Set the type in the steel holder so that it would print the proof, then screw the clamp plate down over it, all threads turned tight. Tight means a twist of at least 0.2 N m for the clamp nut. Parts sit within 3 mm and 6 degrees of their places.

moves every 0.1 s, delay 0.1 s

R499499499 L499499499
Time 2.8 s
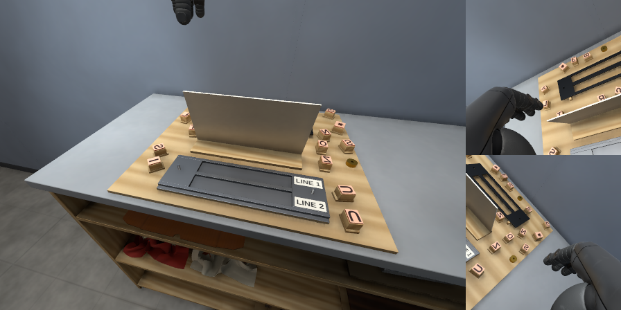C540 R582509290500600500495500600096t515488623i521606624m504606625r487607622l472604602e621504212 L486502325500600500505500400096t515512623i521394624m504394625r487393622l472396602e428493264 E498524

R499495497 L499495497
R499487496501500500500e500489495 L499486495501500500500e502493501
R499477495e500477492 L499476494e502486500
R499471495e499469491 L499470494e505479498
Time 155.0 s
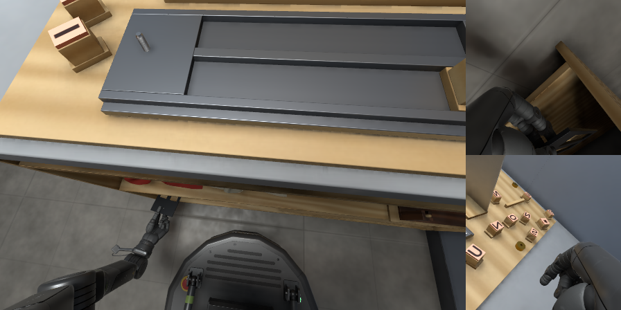C571 R600507265496598520488480597025t515519625i515574625m506543574r490540566l478539560e635534217 L409708259523489597497401489000t514463624i523449625m503448624r490457556l478458551e407613208 E507542

L504496514502498500500
L504496515501498500500
L505496517501497500500
L505496518501497500500
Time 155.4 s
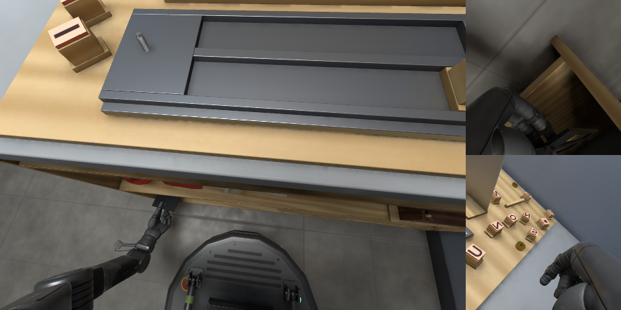C571 R600507265496598520488480597025t515519625i515574625m506543574r490540566l478539560e635534217 L410708265521489597498401489000t514463624i523449625m503448624r490457556l478458551e405612209 E507542

L506497518501496500500
L506497518501496500500
L506496517501496501500
L505496517501495501500
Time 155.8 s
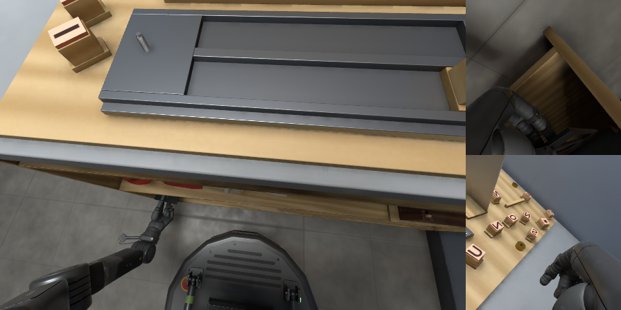C571 R600507265496598520488480597025t515519625i515574625m506543574r490540566l478539560e635534217 L412707272516489598500401489000t514463624i523449625m503448624r490457556l478458551e404611211 E507542

L505496517501495501500t500464481i496517492
L506497518501496500500
L506496518501496500500
L506496518501496500500
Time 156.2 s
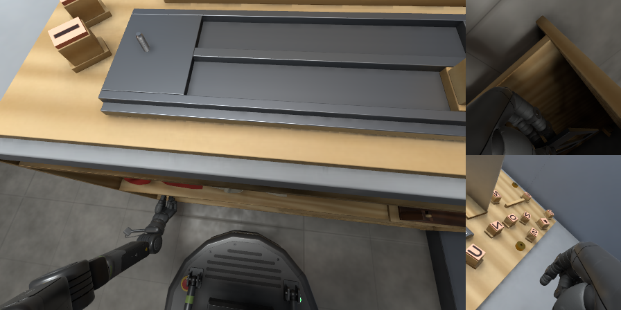C571 R600507265496598520488480597025t515519625i515574625m506543574r490540566l478539560e635534217 L413707279510491599502400490000t514463624i523449625m503448624r490457556l478458551e405612212 E507542

L505496517501497501500
L505497517501498500500
L504497514501498500500
L503497512
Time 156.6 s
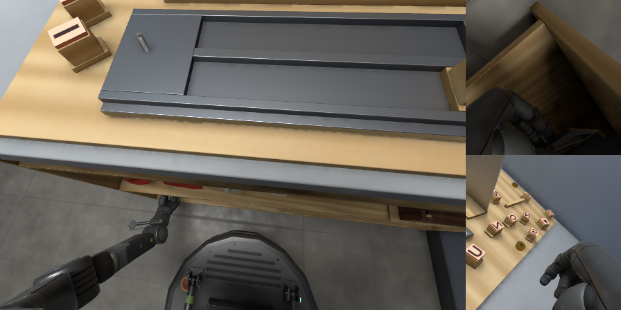C571 R600507265496598520488480597025t515519625i515574625m506543574r490540566l478539560e635534217 L415706287506492599504400491000t514463624i523449625m503448624r490457556l478458551e406612214 E507542

L502497509
L501497506
L501498502502500500500
hold
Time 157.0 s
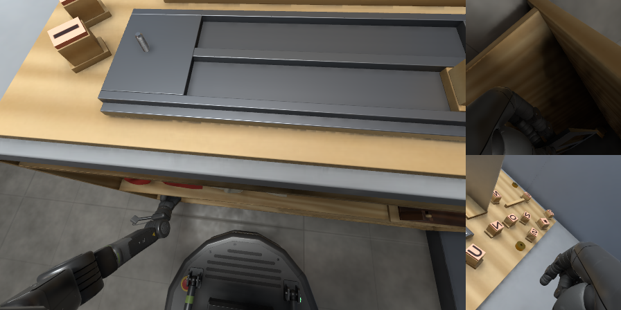C571 R600507265496598520488480597025t515519625i515574625m506543574r490540566l478539560e635534217 L416706291504492600504400492000t514463624i523449625m503448624r490457556l478458551e407613216 E507542

hold
hold
hold
L500498499 B500501499
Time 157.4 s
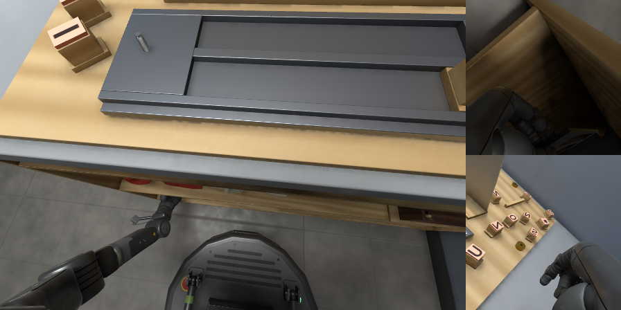C571 R600507265496598520488480597025t515519625i515574625m506543574r490540566l478539560e635534217 L416706291504491600504400491000t514463624i523449625m503448624r490457556l478458551e407613216 E507542

L500498496502499499500 B501503496
L500498493502498499500 B502506493
L500498491501498500500 B502509490
L500498490501497500500 B502510488
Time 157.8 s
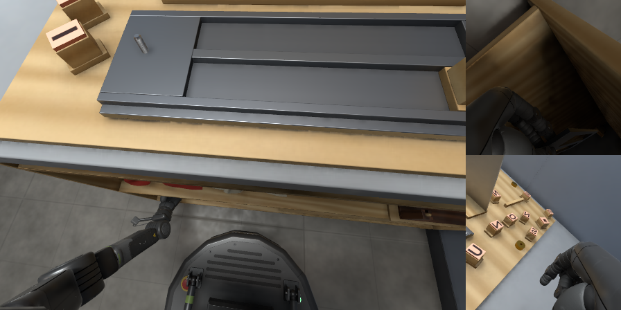C571 R600507265496598520488480597025t515519625i515574625m506543574r490540566l478539560e635534217 L416706290503491600504400491000t514463624i523449625m503448624r490457556l478458551e407613215 E507542

L500498488502497500500t499464481i496518491 B503512486
L501498486502497500500 B503513485
L500498485502496500500 B503514483
L500498485502496500500 B504515482
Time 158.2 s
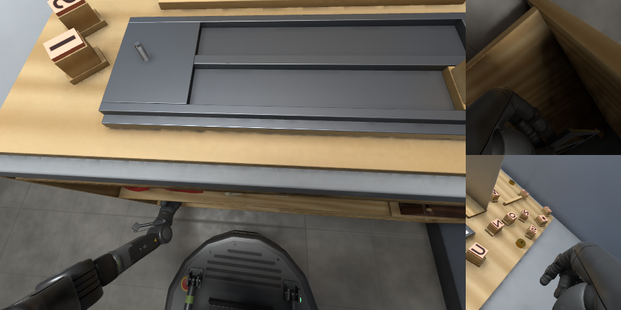C571 R600507265496598520488480597025t515519625i515574625m506543574r490540566l478539560e635534217 L416706285499491600505400491000t513463624i523449625m503448624r490457556l478458551e407613211 E507542

L501498485502496500500 B504515482
L501498485502496500500 B503514483
L502498485502496500500 B503514484
L502498487502497499500 B503513485
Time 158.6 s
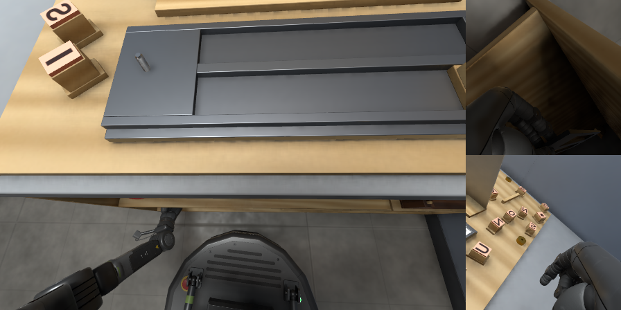C571 R600507265496598520488480597025t515519625i515574625m506543574r490540566l478539560e635534217 L417706278494491599505400492000t513464624i523449625m503447624r490457556l478458551e408613207 E507542

L502499488501497499500 B503512486
L501498489 B503510488
L501498492502498500500 B502508491
L500498494 B501505494
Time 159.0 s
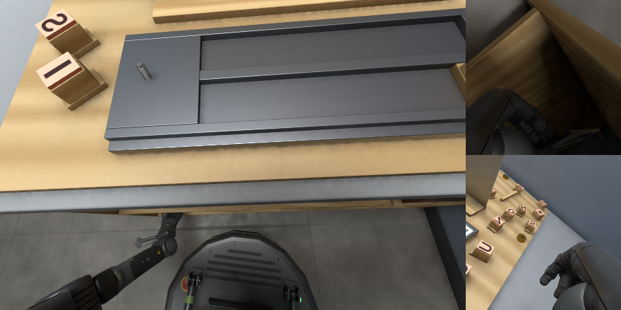C571 R600507265496598520488480597025t515519625i515574625m506543574r490540566l478539560e635534217 L417706273489492599505400492000t512463624i523450625m503447624r490457556l478458551e409613203 E507542

L501498497502499500500 B501503496
Lt501463480m502515492
hold
hold
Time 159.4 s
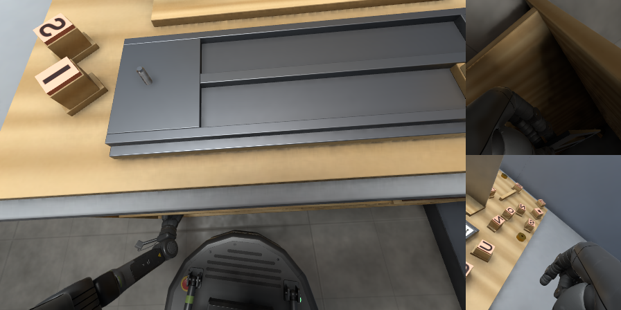C571 R600507265496598520488480597025t515519625i515574625m506543574r490540566l478539560e635534217 L417706272488491599505400492000t512463624i523450625m503447624r490457556l478458551e409613203 E507542

hold
L500499500
Le504501494
Le507501489
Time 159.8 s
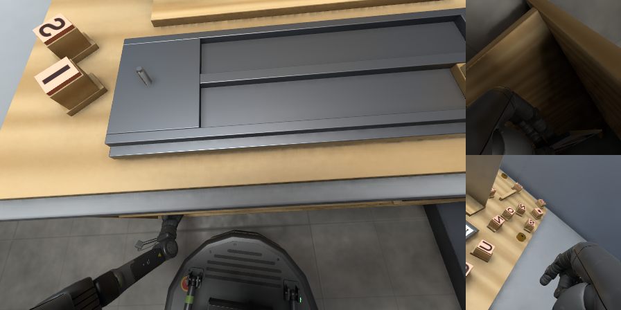C571 R600507265496598520488480597025t515519625i515574625m506543574r490540566l478539560e635534217 L417706272488491599505400492000t512463624i523450625m504447625r490457556l478458551e409613203 E507542

Le509501487
Le510501489
Lt503463480i496518490m501515492
hold
